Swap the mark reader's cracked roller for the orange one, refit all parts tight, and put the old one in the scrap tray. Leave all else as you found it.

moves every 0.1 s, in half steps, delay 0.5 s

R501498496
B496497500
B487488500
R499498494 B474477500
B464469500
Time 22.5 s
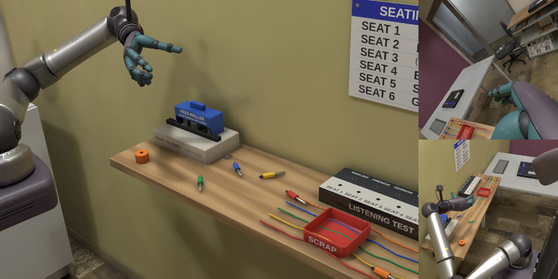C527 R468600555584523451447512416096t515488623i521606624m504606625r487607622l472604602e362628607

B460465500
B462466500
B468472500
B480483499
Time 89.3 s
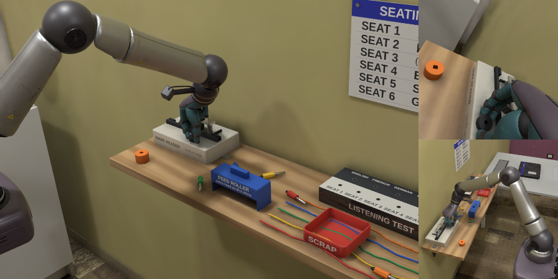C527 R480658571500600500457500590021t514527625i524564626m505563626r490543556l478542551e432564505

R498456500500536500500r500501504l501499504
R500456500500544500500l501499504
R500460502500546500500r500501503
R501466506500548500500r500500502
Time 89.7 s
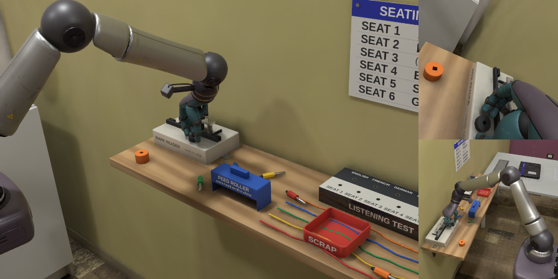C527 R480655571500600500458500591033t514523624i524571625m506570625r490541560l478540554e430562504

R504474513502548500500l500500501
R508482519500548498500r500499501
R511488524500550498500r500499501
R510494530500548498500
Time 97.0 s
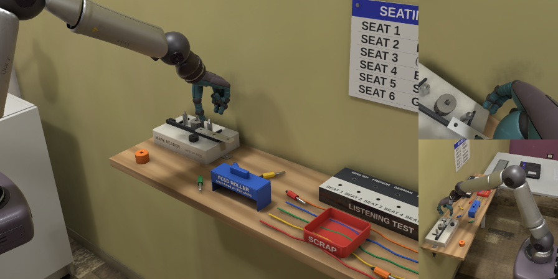C527 R490644580500600500570500572044t515518624i524577625m507576625r490540564l479539559e406549519

R498534500
R498522498
hold
hold
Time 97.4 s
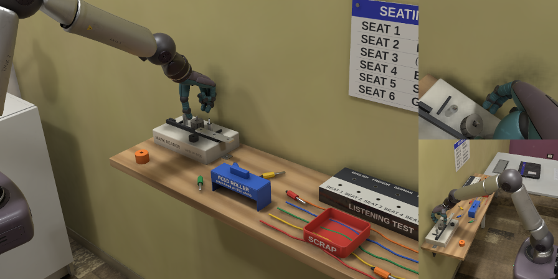C527 R483650590500600500570500572044t515518624i524577625m507576625r490540566l479539559e404551525

hold
hold
Rt500505500i500496500m500496500
hold
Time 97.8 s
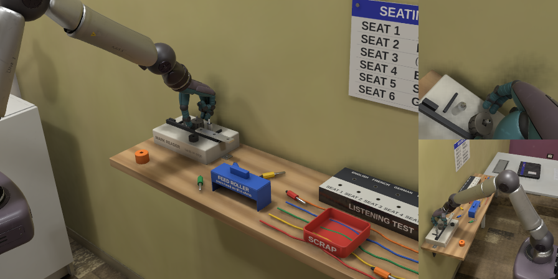C527 R482655590500600500570500572044t515518624i524577625m507576625r490540566l479539559e406552526

Rt500505500i500496500m500496500
Rt500504500i500496500m500496500
Rt500504500i500496500m500496500
Rt500499500i500496501m500496501
Rt500501499i500501500m499500500
Rt500507498i499499499m499498499r500500499l500500499
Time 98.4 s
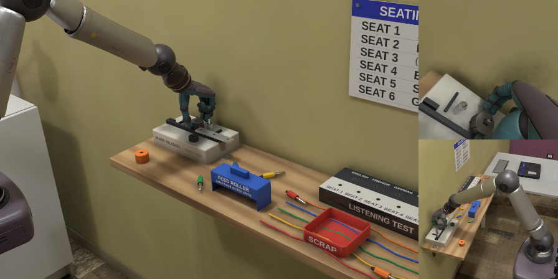C527 R482655590500600500570500572036t515522624i524573625m507573625r490540566l479539559e406552526

Rt501514497i499497499m500497498r500500497l501500497
Rt501515497i499494499m500494498
R500492498r500500497l501501497
R500480498i500493498m500494498r500500497l501501497
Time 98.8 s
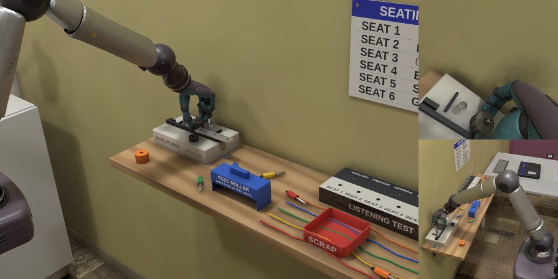C527 R482655590500600500570500572033t515522625i524570626m507569626r490540566l479539559e406552526

R500462498
R500446498i499494499r500500497l500500498
R501434496
R503424490502502498500r500501497l500500498
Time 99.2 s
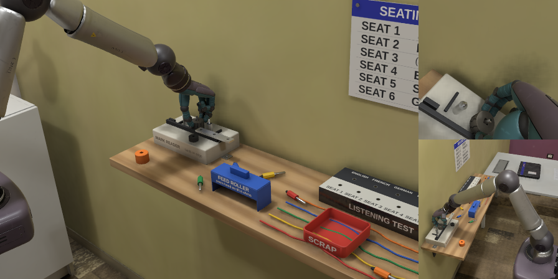C527 R482655590500600500570500572030t515525624i523570625m506570625r490540563l479539557e406552526

R514428470507504491500
R532446438513512479500
R545468415518516472500t500513497r499501499l500501499
R548484410518516470500
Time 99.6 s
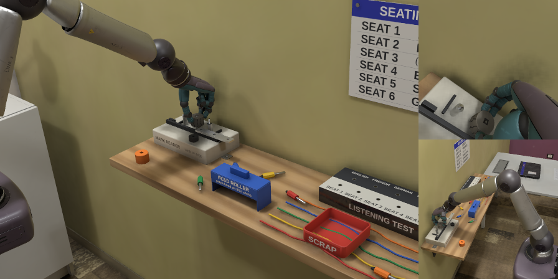C527 R483650590500600500570500572030t515525624i524570625m506569625r490540560l479540554e403550525

R546492413518516472500
R543496419516516474500r500501499l500501499
R538496422516516474500
R538496426516514474500
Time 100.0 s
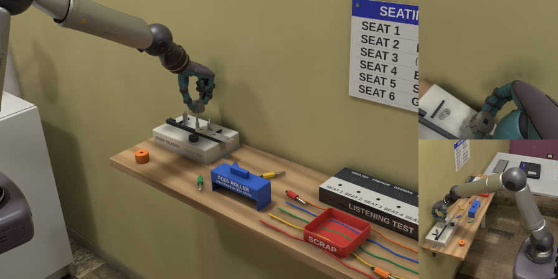C527 R486639585507600504572493569030t515525624i523570625m506569625r490541557l479540552e400546518

R540494423516514474500
R548494410518518470500
R558492397523520467500
R566492384523524467500
